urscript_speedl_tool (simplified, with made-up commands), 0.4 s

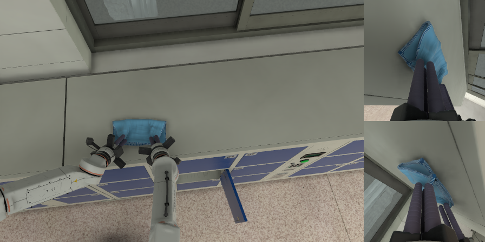R -121 1118 368, -25 67 70, 23 74 -63, 9. L -254 1118 369, 26 67 69, 23 -74 63, 9. Camera 2153, 0 93 37, 100 0 0

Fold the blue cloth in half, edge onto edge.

right: speedl(in_tool([-0.002, 0.016, 0.009, 0.00, 0.00, 0.00]), a=5)
right: rq_move(255)
left: speedl(in_tool([0.003, -0.014, 0.011, 0.00, 0.00, 0.00]), a=5)
left: rq_move(255)
